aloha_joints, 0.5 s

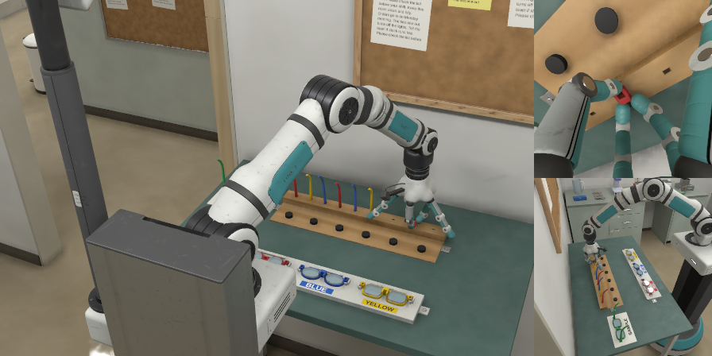R joints 20 55 75 0 50 -20, 671 -217 37, 0 0 -100, 100 0 0, 18, tips 0 -16 146, 108 -35 133, 10 14 147, -11 15 147, -110 -36 132. Torso joints 731. Base. Camera -775 -559 1146, 74 40 -55, 44 -89 -5
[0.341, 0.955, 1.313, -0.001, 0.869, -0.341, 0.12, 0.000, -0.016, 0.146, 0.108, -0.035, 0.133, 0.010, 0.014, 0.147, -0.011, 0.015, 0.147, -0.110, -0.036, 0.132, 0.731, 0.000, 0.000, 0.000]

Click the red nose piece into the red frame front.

[0.342, 0.926, 1.333, -0.001, 0.879, -0.341, 0.01, 0.000, -0.004, 0.139, 0.098, -0.032, 0.140, 0.003, 0.003, 0.140, -0.003, 0.004, 0.140, -0.098, -0.032, 0.141, 0.731, 0.000, 0.000, 0.000]
